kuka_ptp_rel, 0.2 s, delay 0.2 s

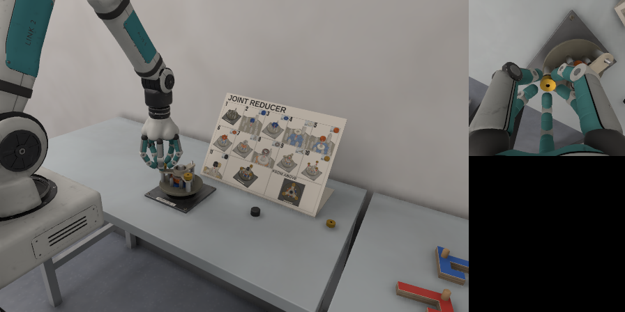R joints -5 19 123 0 38 110, 492 40 104, 0 0 -100, -26 -97 0, 31, tips 0 -24 146, 23 -7 146, 14 19 145, -14 19 146, -22 -7 146. Torso joints 664. Base. Camera -175 -571 565, 79 43 -43, 50 -86 5

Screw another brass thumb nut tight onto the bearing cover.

PTP_REL {A1 -0.10, A2 -0.08, A3 0.08, A4 -0.17, A5 0.01, A6 -22.43}
GRIP(33.2)
SET_thumb({thumb_x 0.0, thumb_y -1.2, thumb_z 0.0})
